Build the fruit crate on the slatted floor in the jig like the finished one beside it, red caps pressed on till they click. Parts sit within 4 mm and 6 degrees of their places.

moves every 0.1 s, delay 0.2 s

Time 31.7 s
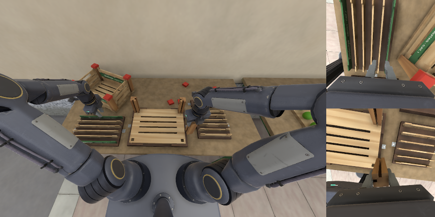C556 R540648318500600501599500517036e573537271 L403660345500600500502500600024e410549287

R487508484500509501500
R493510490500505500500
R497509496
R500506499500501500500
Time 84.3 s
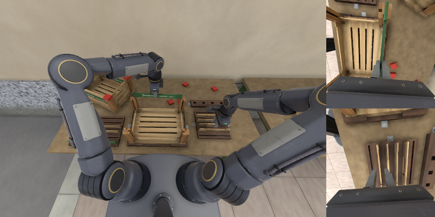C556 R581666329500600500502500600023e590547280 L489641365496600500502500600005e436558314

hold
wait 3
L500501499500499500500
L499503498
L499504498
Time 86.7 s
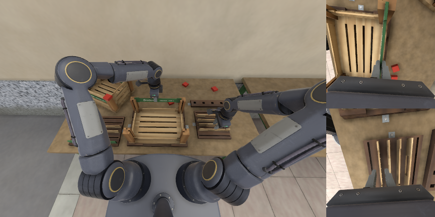C556 R584673328500600500502500600023e592549283 L489655365500600499501501600005e436561318

R501523498 L499525499
R500513499500500500476 L500511499501500500519
R499506499
hold
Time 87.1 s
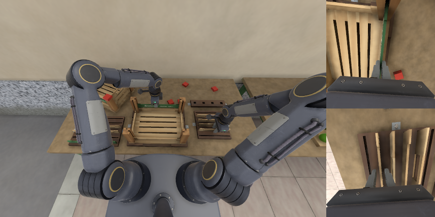C556 R587685327499600500502500600023e595556291 L489669365500600499501501600005e438568323

L499499499
hold
hold
hold
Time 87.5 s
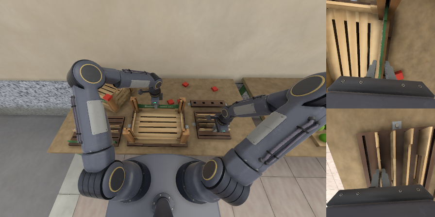C556 R587686327499600500502500600005e596557293 L489669365500600500501500600024e438568323

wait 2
R500492499 L500492499
R499482499 L499483499
R494468499501502499500 L498469498
R488460500500504499500 L495461496
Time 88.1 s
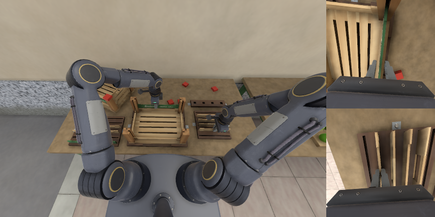C556 R587684327499600499502501600004e595556292 L489667365500600500501500600024e438567323

R475460502500508500500 L487465491e485484483
R462465503500513500500 L476476484
R453468503500516499500 L463490477
R451470503500518499500 L456500472
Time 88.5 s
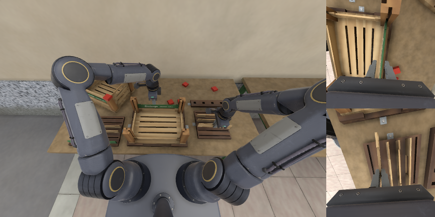C556 R579668328500600500511500599004e590548282 L485653363500600500501500600024e434561317

R450471503500518500500 L453505469
R450472503499518500500 L454505469
R451472503499518500500 L454505469
R450472503500518500500 L453505469
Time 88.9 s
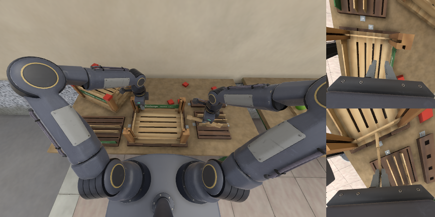C556 R559656329501600500536500593004e583542279 L467653352500600500501500600024e423554305

R450473503500518500500 L454505469
R449474504500518500500 L454504469
R449478504500518500500 L455504470
R449483503499518500500 L454505469
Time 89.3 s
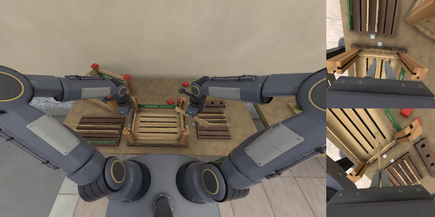C556 R538644331502600499559500580004e576540280 L447656339500600500501500600024e414548290

R447489503499518500500 L454505469
R445494504500518500500 L455505469
R444497504500518500500 L455505470499501500500
R444499503500518500500 L454505469
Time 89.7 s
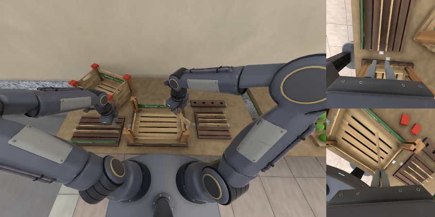C556 R516638333502600497578500562004e567541287 L428658327500600500501500600024e412544275

R443500504500518500500 L455504470
R443500504500518500500 L459503472
R443500504500518500500 L470502479
R445499503500518501500 L482501486
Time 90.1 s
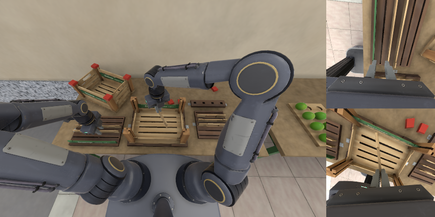C556 R491638335502600496592500540004e551544296 L409660314500600500502500600024e413541265

R445499504500518501500e459518511 L492500493
R446500504500517500500
R454502503500515500500 L500499500
R463503501500512501500
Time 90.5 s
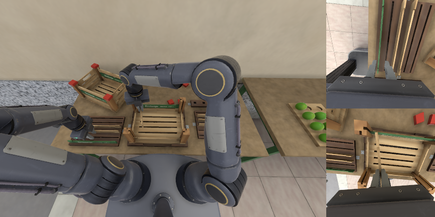C556 R467637338501600495599500514004e532550302 L402661309500600500502500600024e414541263

R477504501500508501500
R487506500500505501500 L502499499
R495505500
R499503499
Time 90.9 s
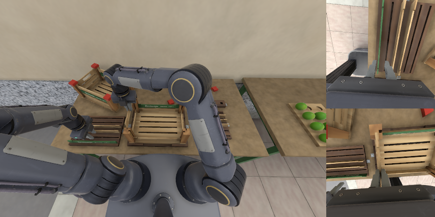C556 R454639339500600495600500499004e519557304 L402661309500600499502501600024e414541263

R501501499
hold
hold
hold
